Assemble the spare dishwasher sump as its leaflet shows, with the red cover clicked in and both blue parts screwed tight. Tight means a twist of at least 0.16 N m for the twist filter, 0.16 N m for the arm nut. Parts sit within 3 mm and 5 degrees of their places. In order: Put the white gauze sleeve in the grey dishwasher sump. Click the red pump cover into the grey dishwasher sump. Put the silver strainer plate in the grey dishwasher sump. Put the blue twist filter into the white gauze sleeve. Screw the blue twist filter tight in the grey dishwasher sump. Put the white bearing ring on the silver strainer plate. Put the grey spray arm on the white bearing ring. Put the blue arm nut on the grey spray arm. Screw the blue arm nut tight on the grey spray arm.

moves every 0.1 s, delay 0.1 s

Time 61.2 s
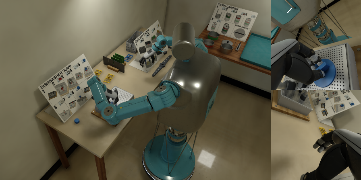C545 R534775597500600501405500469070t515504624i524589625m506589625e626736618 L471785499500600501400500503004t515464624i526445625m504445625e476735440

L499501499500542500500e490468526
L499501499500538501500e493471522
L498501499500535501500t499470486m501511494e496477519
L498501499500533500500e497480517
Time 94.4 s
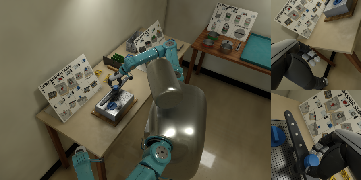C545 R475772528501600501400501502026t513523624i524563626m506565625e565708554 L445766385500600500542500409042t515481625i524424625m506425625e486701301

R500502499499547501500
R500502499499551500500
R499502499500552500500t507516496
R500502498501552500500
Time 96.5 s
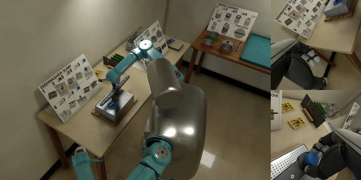C545 R475772528500600500509500600031t515523624i525569627m506569626e527702545 L445767385500600500542500409042t515481625i524424625m506425625e486700301

R500500500500449500500t500498500i499507498m501505499
R501500500500448500500i499504499
R501500500499448500500i500501500m500501500
R501500501499449501500i500499500
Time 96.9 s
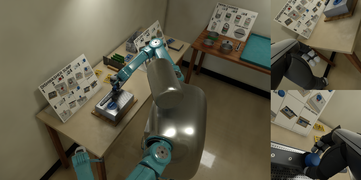C545 R475772527501600500438501579040t515520624i524575625m507574625e545703552 L445767385500600500542500409042t515481625i524424625m506425625e486700301

R500499501499450501500i500498500m500499500
R500499501500454500500
R500500501500458500500
R500500501499460500500
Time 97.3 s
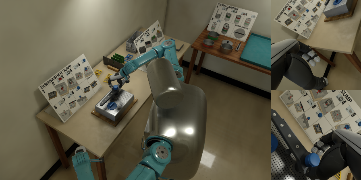C545 R475772527501600501401501517039t515520624i524573625m506574625e563706554 L445767385500600500542500409042t515481625i524424625m506425625e486700301

R500500501499462500500
R499500501499463501500
R499500501500462501500
R500499500500460500500
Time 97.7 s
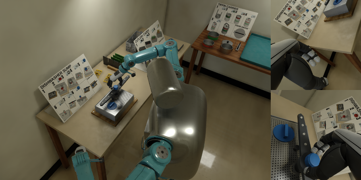C545 R475772528501600500408501462039t515520624i524573625m507573625e564707554 L445767385500600500542500409042t515481625i524424625m506425625e486700301

R500499499500458500500
R500500499500454500500
R500500499500450500500
R499500499500448500500e452497490
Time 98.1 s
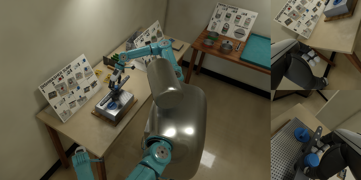C545 R475772528500600501447501415039t515520624i524573625m507573625e554706554 L445767385500600499542499409042t515481625i524424625m506425625e486700301

R499500500500448500500
R500499500500448500500
R501501500501448499500
R500501500502448499500e460497480
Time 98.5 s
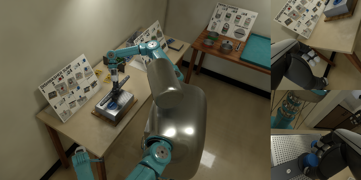C545 R475771527499600499520500402039t515520624i524573625m507573625e535706549 L445767385500600499542499409042t515481625i524424625m506425625e486700301

R500500500501449500500e464492480
R500499501501449500500
R500499501502451500500t500503500i500497500m500497500
R501500501502460500500t500505500i500495500m500496500e484495489
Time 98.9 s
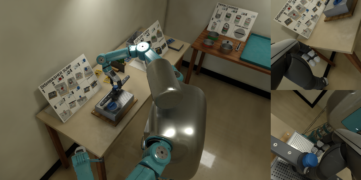C545 R475771527499600499582500443039t515520624i524573625m507573625e520705542 L445767385500600499542499409042t515481625i524424625m506425625e486701301

R500500501501472499500m500496500
R500500501501485499500t500501500i500495500m500496500
Rt500499500i500495500m500496500
Ri500501500m500496500
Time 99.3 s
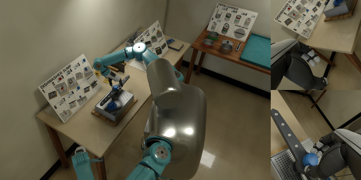C545 R475771527500600500599500483031t515523624i524568625m506569625e515704539 L445767385500600499542499409042t515481625i524424625m506425625e486701301

R500500500500503501500i500501500m500495500
R499500500500513501500t500507499i500496499m500498499
R499500500500525500500t501515497i499491498m500495498
R500501500500538500500e512503509
